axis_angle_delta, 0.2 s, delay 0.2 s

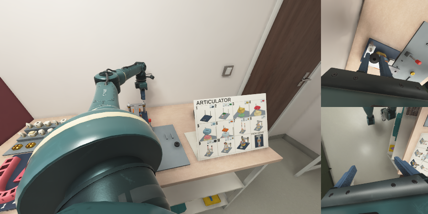R 390 -148 372, 0 0 -100, 0 100 0, 110. L 314 741 157, -1 -2 -100, -14 -99 2, 27. Base. Head 60 32. Camera 75 77 512, 42 73 -53, 86 -50 0

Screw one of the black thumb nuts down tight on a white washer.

right position: 0.0 0.0 0.0
left position: 0.6 1.2 -1.7; rotation: 0.21 -0.07 0.97 4.1; gripper: 2.1
base: 0.0 0.0 0.0
head: -0.2 0.0
